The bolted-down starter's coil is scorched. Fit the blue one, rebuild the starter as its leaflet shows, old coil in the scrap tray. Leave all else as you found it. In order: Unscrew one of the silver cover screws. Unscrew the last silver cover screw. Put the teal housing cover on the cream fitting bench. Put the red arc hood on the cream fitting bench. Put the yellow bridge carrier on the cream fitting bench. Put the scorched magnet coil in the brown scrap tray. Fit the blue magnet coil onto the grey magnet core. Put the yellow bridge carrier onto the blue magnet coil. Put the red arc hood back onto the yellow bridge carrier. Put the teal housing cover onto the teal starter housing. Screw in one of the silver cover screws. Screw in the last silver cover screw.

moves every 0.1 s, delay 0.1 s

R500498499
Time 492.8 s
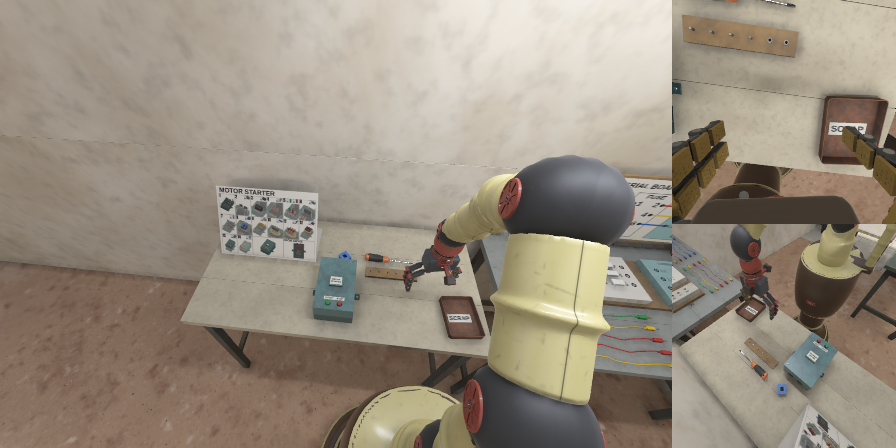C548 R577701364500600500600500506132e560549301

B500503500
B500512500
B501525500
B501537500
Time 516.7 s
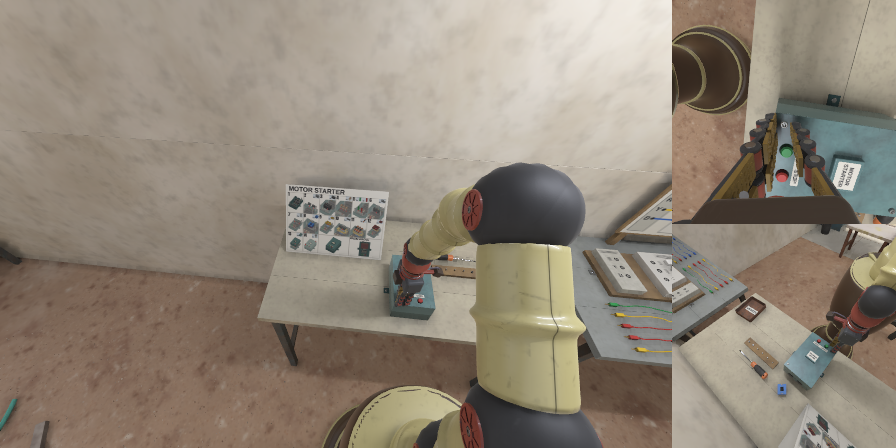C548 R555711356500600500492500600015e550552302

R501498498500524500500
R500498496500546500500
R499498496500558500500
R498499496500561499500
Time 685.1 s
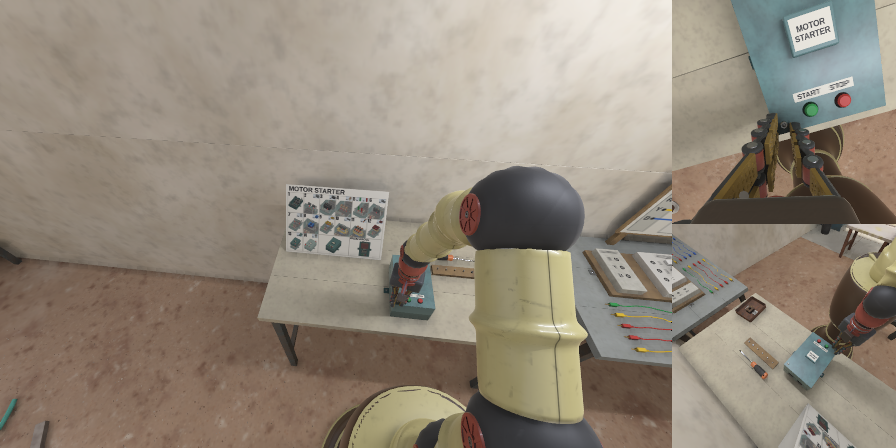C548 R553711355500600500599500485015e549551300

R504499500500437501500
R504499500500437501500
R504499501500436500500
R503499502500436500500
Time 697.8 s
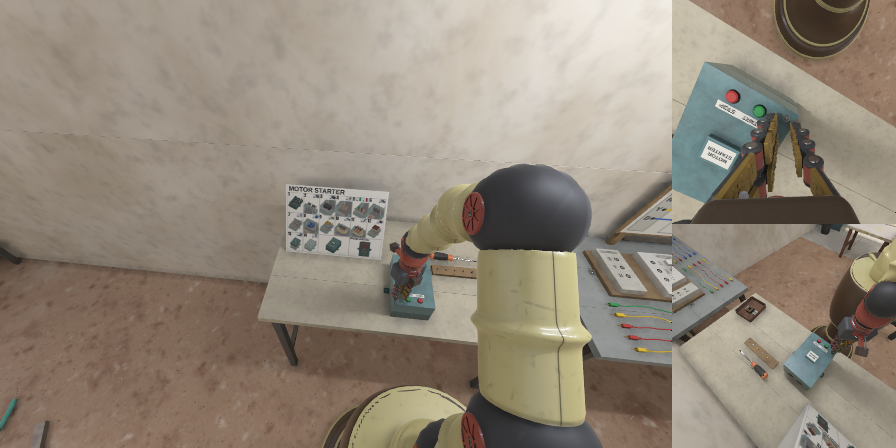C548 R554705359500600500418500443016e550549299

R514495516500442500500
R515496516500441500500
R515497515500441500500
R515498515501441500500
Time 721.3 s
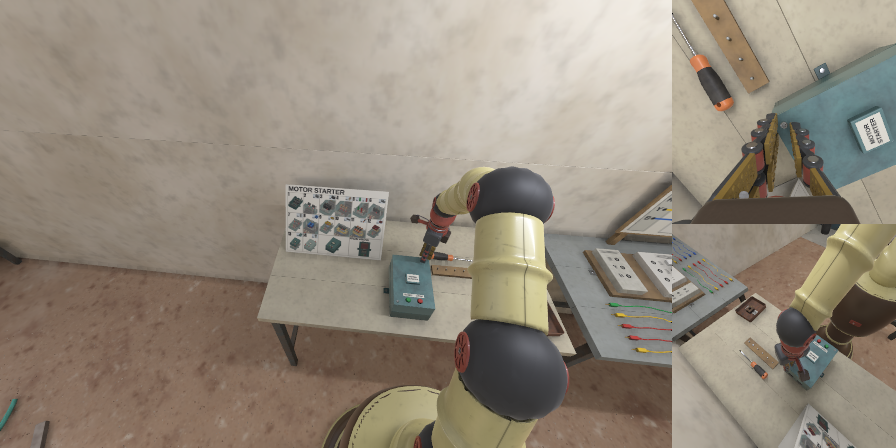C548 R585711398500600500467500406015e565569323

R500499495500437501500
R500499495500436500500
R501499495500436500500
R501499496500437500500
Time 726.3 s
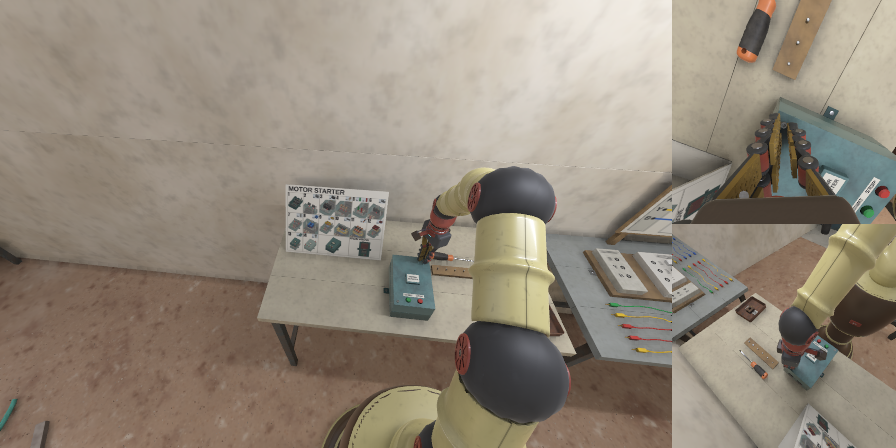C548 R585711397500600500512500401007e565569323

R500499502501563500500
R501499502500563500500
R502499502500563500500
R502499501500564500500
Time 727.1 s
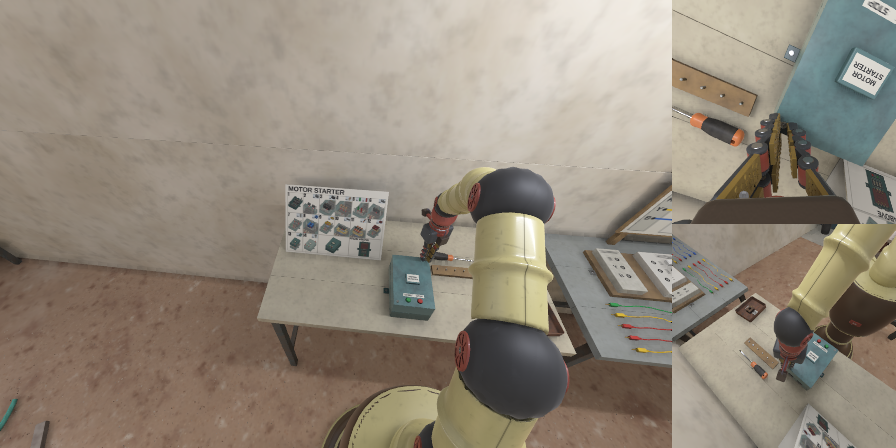C548 R586711399499600500406500467007e566570324

hold
R499499499500499500510
R499499499500499500507
hold
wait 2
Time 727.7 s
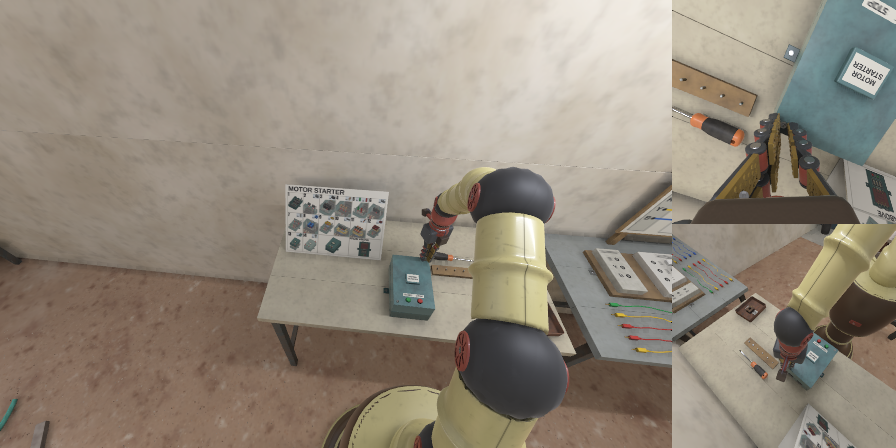C548 R586711399499600500406500467015e566570324

R500499499
R499499499500487500500
R498499498500463500500
R497499497500444500500
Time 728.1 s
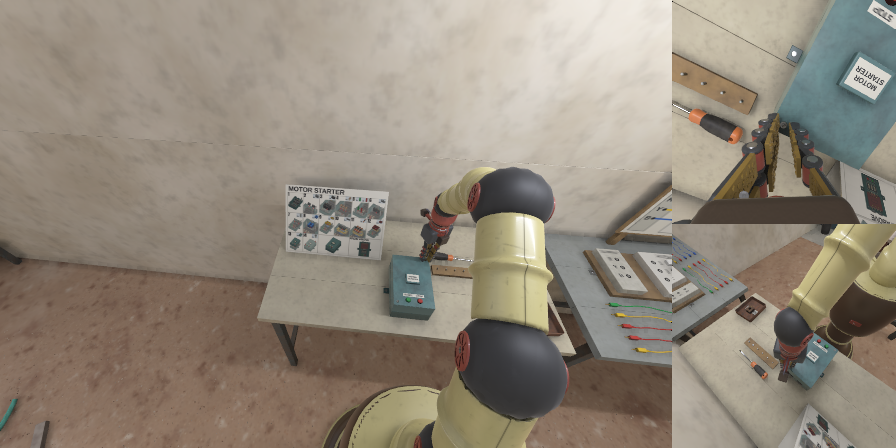C548 R585711399500600500415500447014e566570324

R497499496501436500500
R497499496501435500500
R498499496500436500500
R498499496500437500500
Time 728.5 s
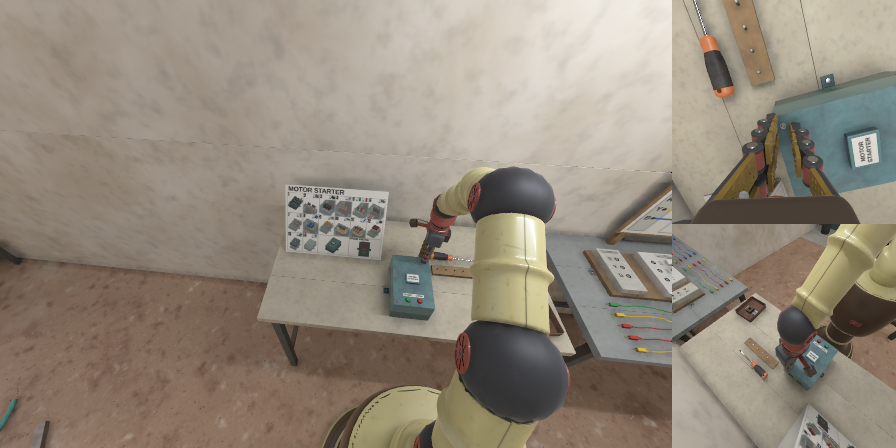C548 R585711398500600500488500401014e565569323

R500499496500437500500
R501499494500436500500
R502499495500436500500
R502499496500437500500
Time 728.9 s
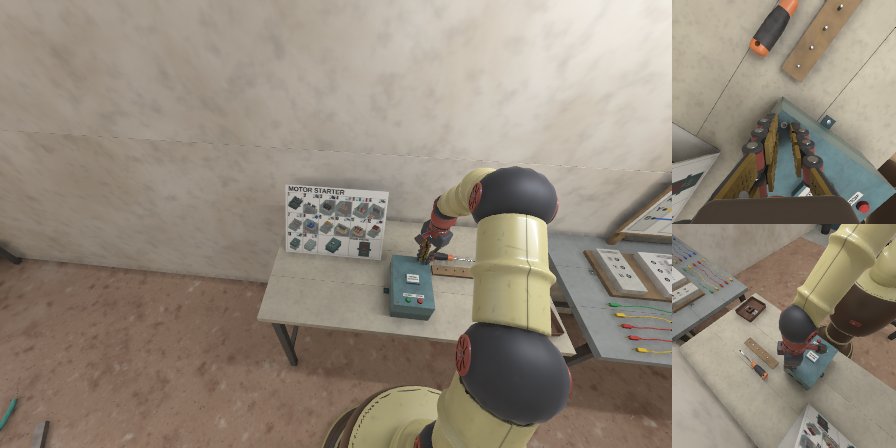C548 R585711396500600501570500429015e565568322

R503499497500437500500
R503499498500437500500
R504499500500437500500
R504499501500437500500
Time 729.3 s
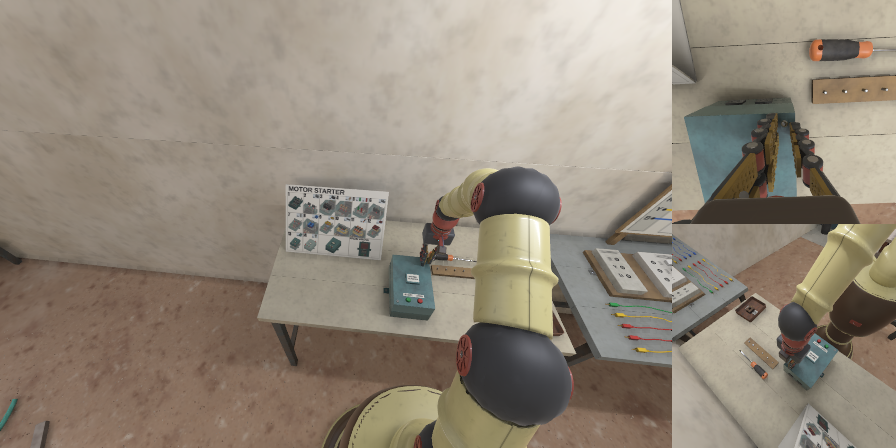C548 R586711396500600500600500510015e566568322

R503499501500436500500
R502499501500436500500
R502499502500437500500
R501499503500437500500
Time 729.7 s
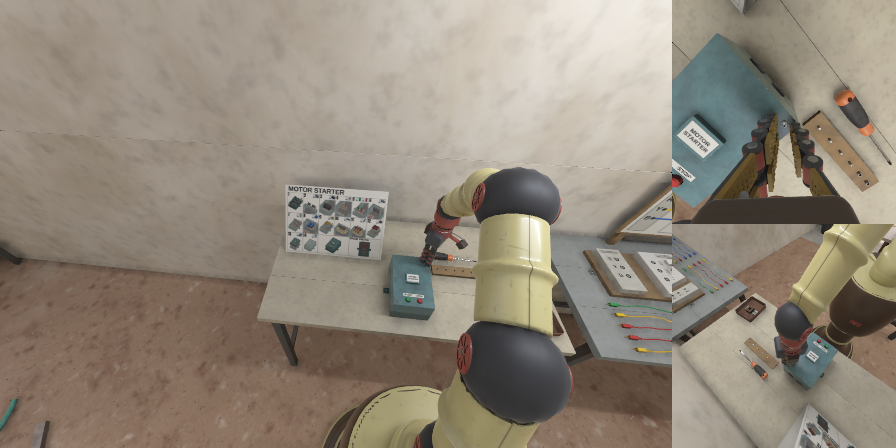C548 R588711397500600500554500584014e567569323

R500499503501437500500
R499499503501437500500
R498499502500436500500
R498499502500436500500
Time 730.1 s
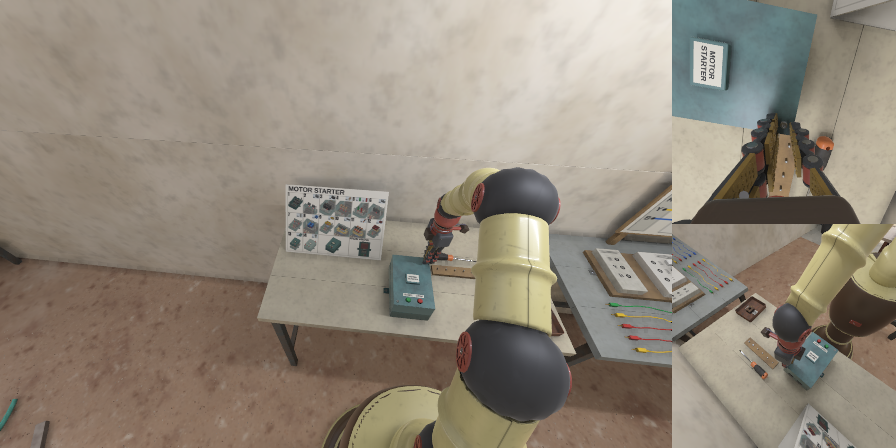C548 R588710398500600500468500595015e567570324

R497499502500437500500
R497500501500450500500
R498499499500474500500
hold
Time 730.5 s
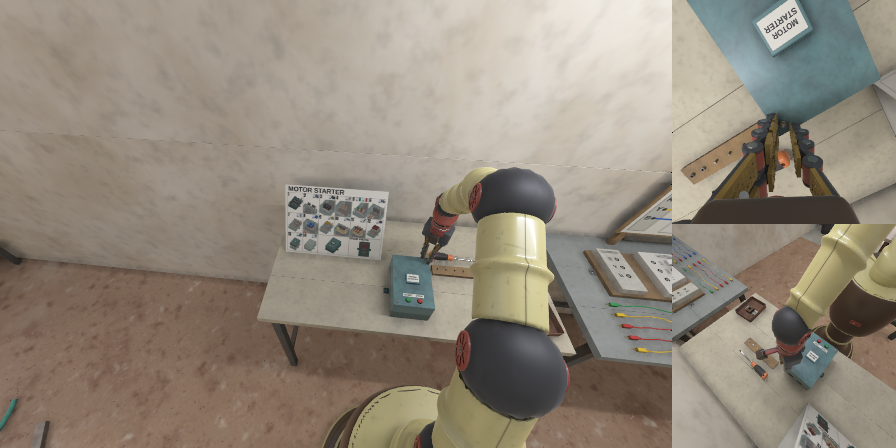C548 R587711399500600500416500554014e566570324

hold
R500499499500500500500
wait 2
R500499499500501500493
R500499499500501500493
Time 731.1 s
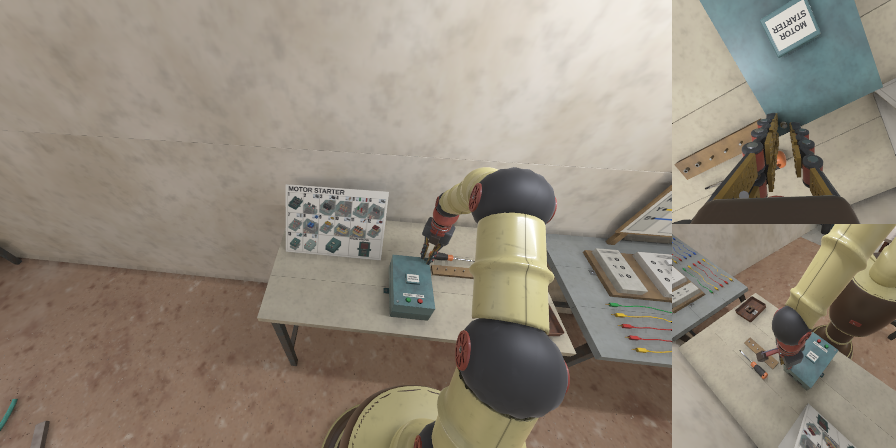C548 R587711399500600500416500554015e566570324

R500499499500500500493
hold
R500499499501500500491
hold
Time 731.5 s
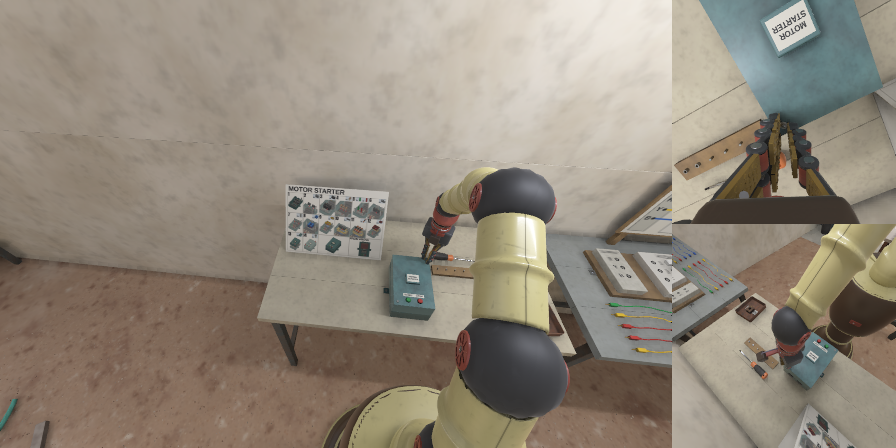C548 R587711399500600500416500553008e567570324

hold
hold
hold
hold
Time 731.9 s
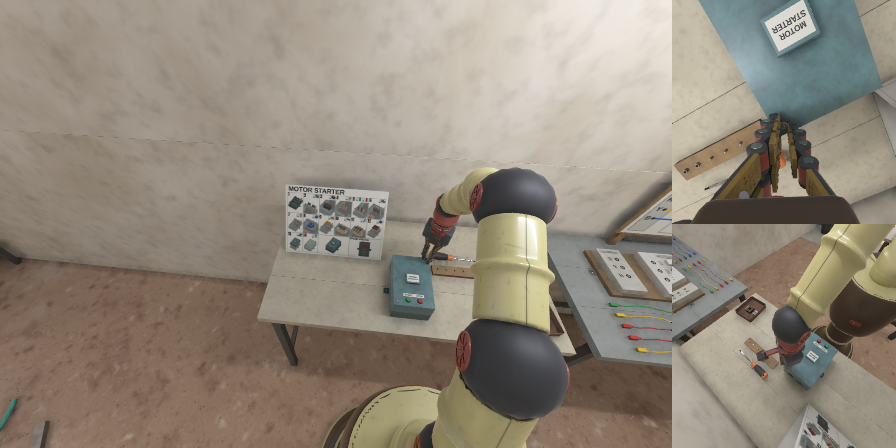C548 R587711399500600500416499554008e567570324

hold
hold
R500499498500514500500
R501499497500537500500
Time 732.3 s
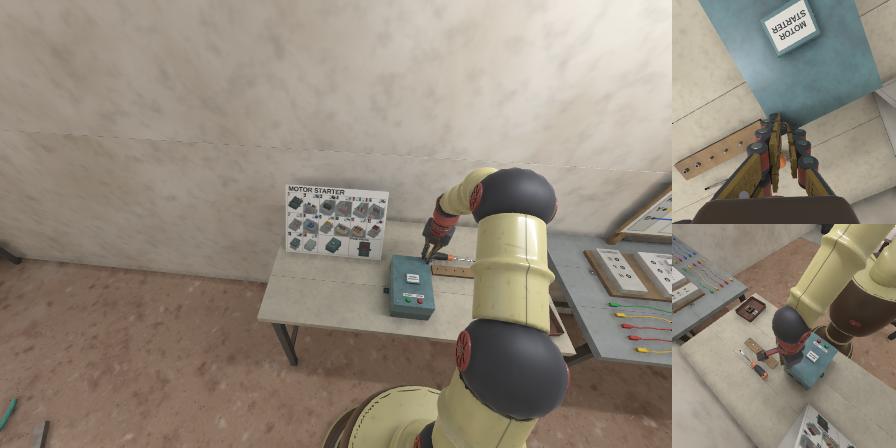C548 R587711399500600501419499559007e567570324

R502499496500555500500
R502499496500562499500
R501499495499563499500
R500499495499563500500
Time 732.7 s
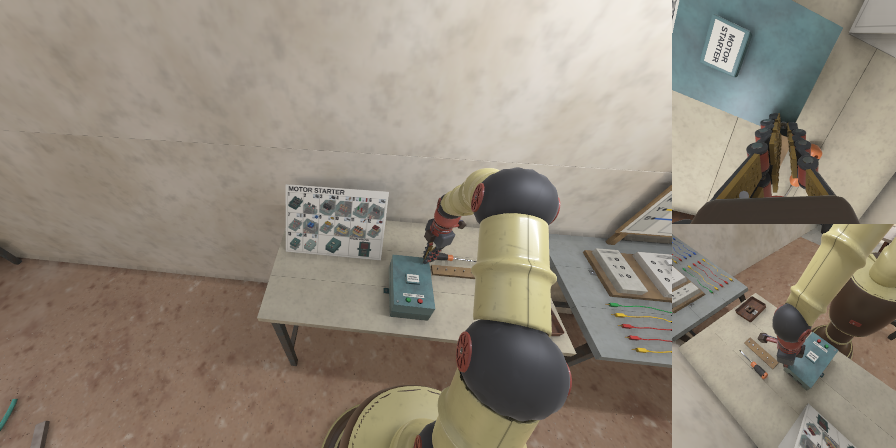C548 R588711398500600501488499599007e567569323

R499499495500564500500
R498499495500564500500
R498499496500564500500
R497499496499563500500
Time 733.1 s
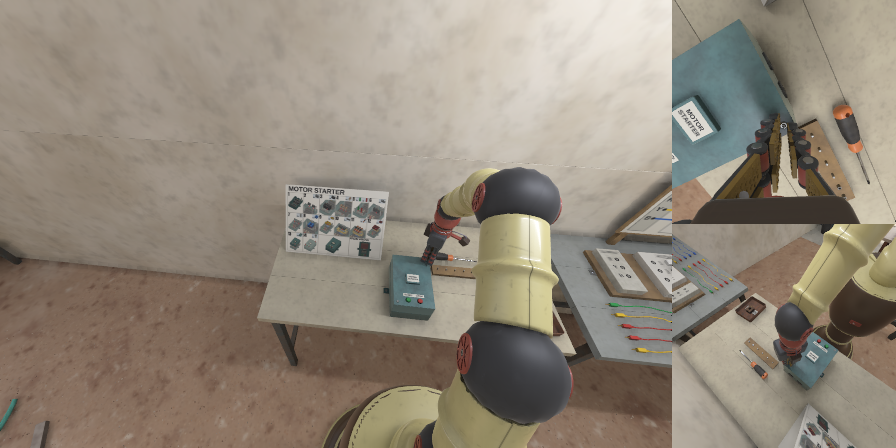C548 R587711397500600501571499571007e567569322

R497499497500563500500
R496499497500563500500
R496499498500564500500
R496499499500564500500
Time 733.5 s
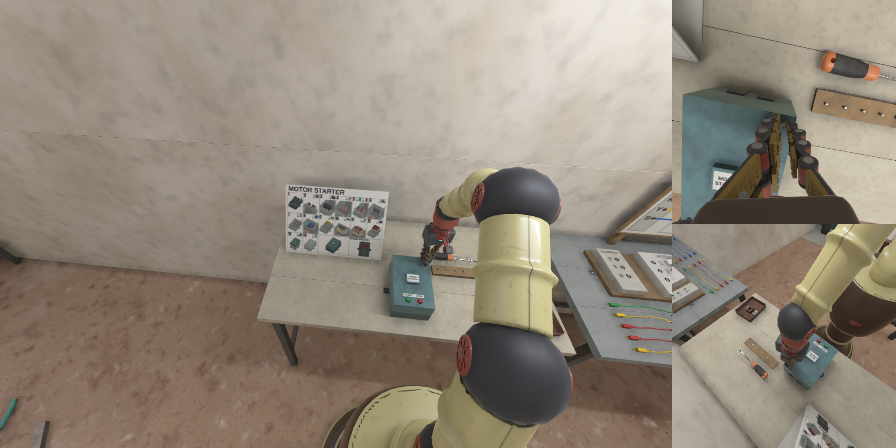C548 R586711396500600501599500490007e566568322

R496499500500564500500
R496499501500564500500
R497499501500564500500
R498499502500563500500
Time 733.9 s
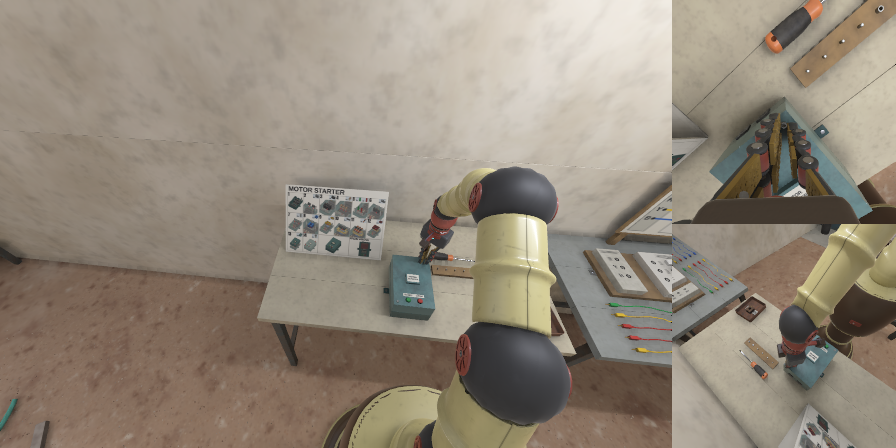C548 R585711397500600500554500416008e565568323

R499499502500563500500
R499499502500564500500
R500499502501564500500
R501499502501564500500
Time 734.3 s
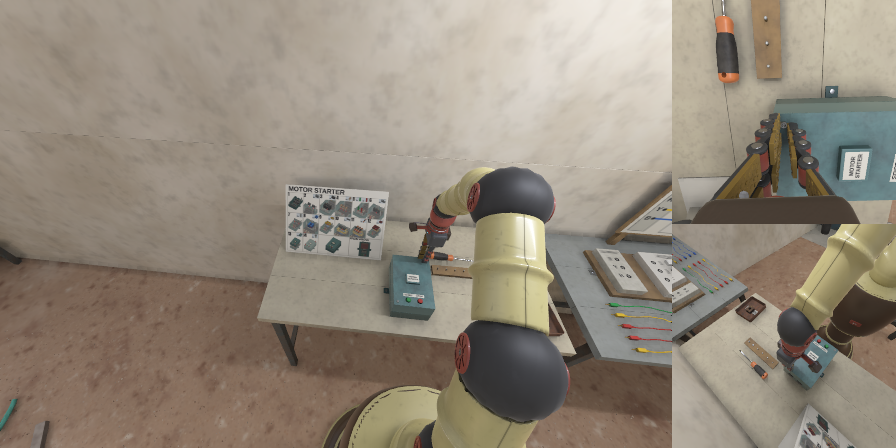C548 R585711398500600500468500405008e565569323

R502499502500563500500
R502499501500563500500
R502499501500550499500
R501499499500527499500
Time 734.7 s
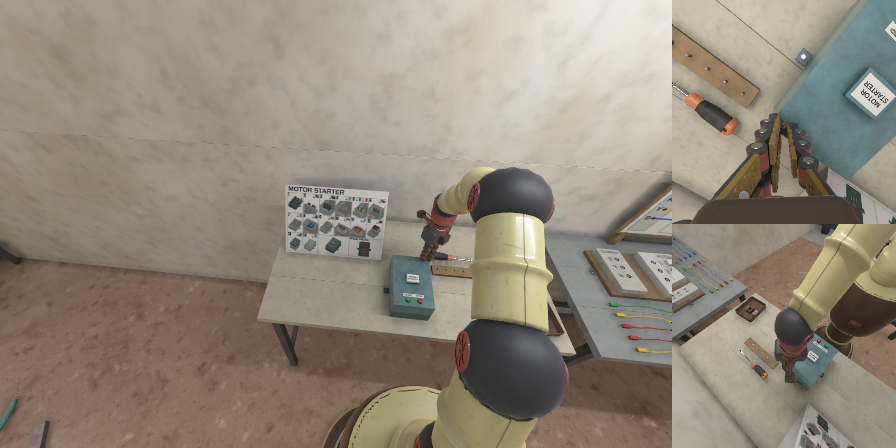C548 R586711399500600500408500460008e566570324

R500499499
hold
hold
R499498499500500500510
R499498499500500500508
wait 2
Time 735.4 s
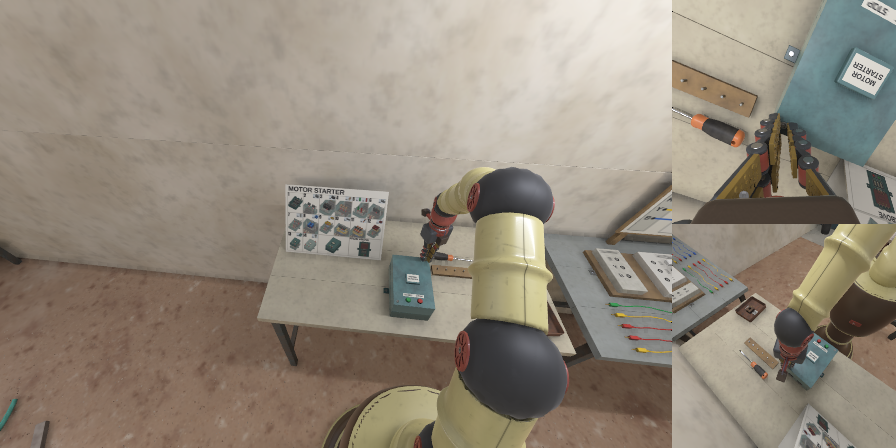C548 R586711399500600500406500467008e565570324

hold
hold
hold
hold
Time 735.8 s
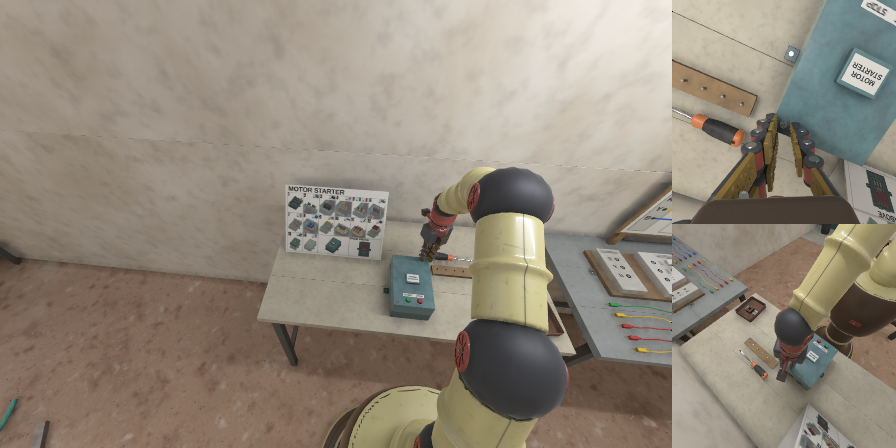C548 R586711399500600500406500467016e565570324

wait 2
R500493499501500500540
R500485499501500500540
R500469499500500500540
R498455496500500500540
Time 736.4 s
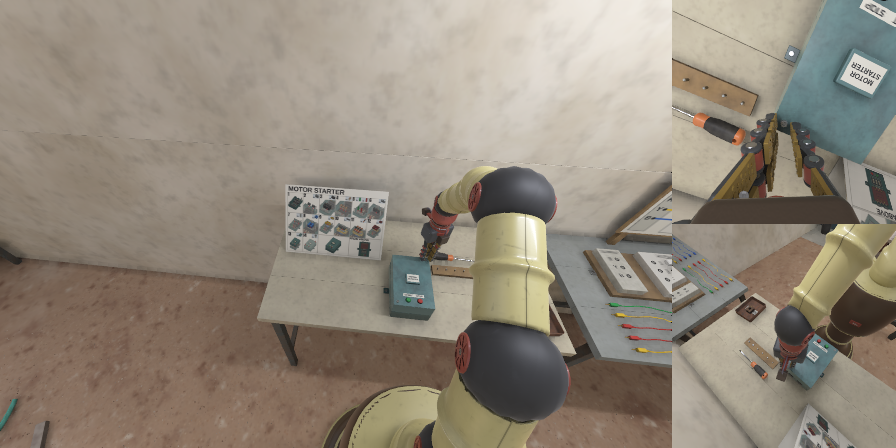C548 R586707399500600501406500467017e565566321

R496443490500500500540
R493440480500500500540
R488450464500500500540
R484466451499500500540
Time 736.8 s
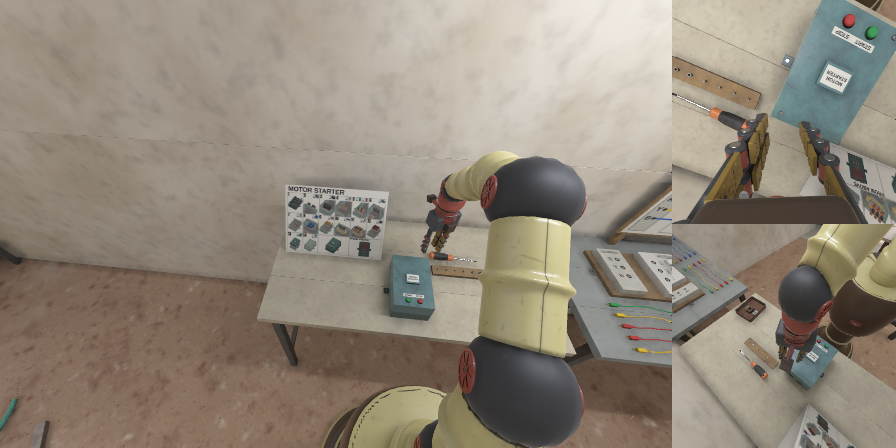C548 R584685394500600501406501467048e561553307

R483484449499500500538
R485494458
R489500469
R494499480
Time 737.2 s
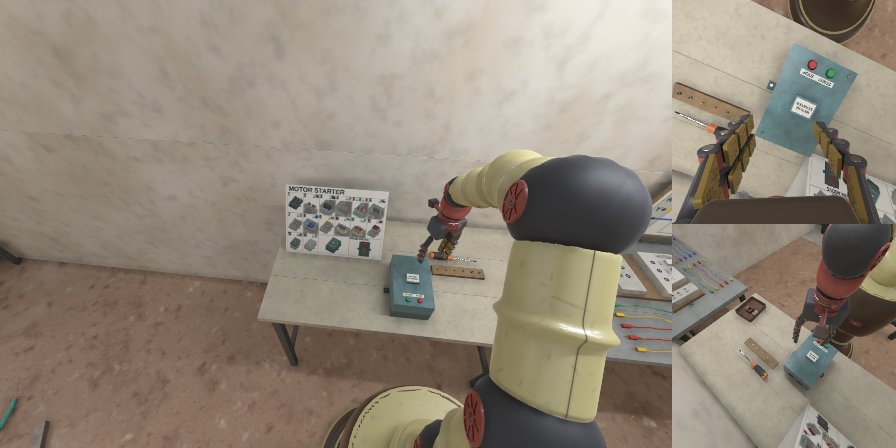C548 R578679376501600502406501467084e557545295

R497499487
R498499491499500501500
hold
hold
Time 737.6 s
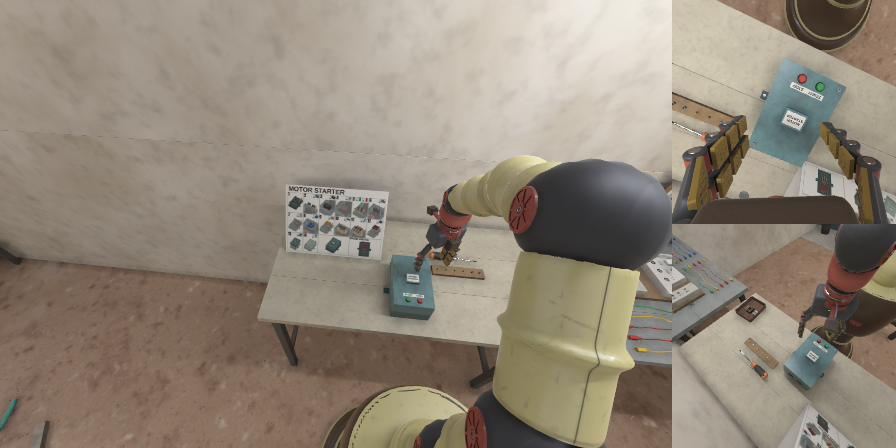C548 R576680371500600501406500467090e556544292

hold
hold
hold
R499499498
hold
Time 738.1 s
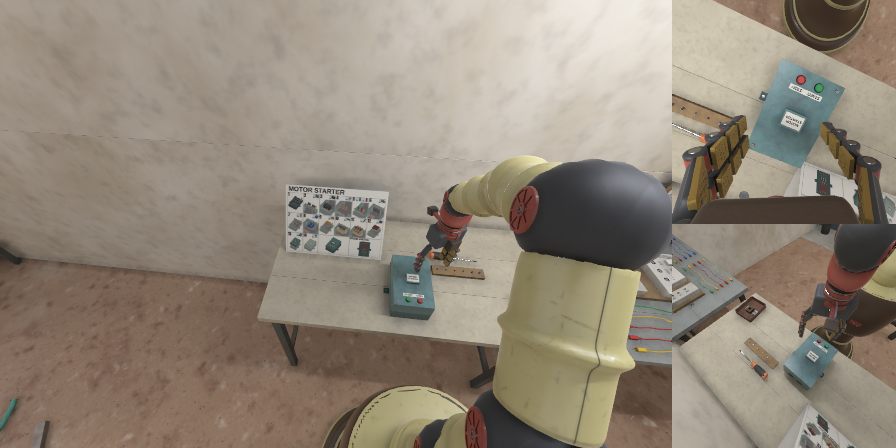C548 R576680371500600500406500467090e556544292

hold
hold
hold
hold
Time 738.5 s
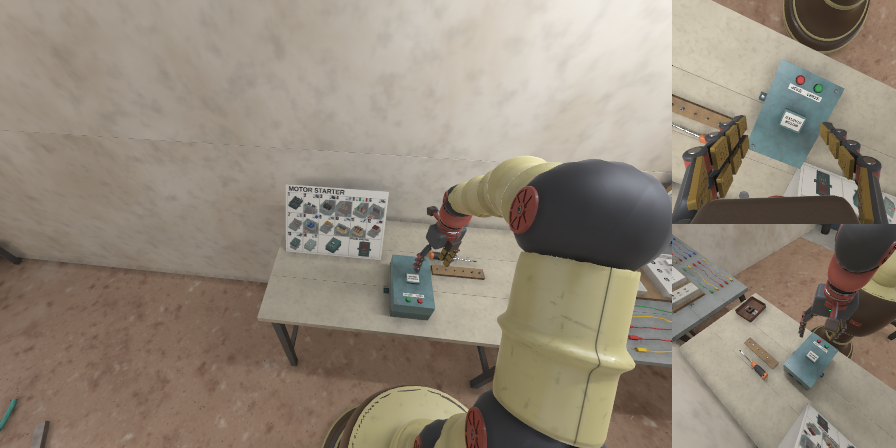C548 R576680371500600500406500467090e556544292

hold
hold
hold
hold
